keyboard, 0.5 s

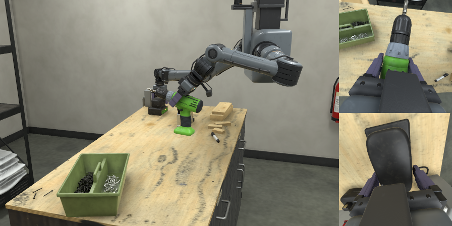R -75 637 2412, 0 100 -2, -93 0 36, 94. L 25 389 1470, -57 78 26, 43 1 90, 65. Base. Camera 712, 0 29 96, 100 1 0

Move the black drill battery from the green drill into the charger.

R> d5 r81 s3 i2 j2 L> a13 f16 s83 q4 l1 x10
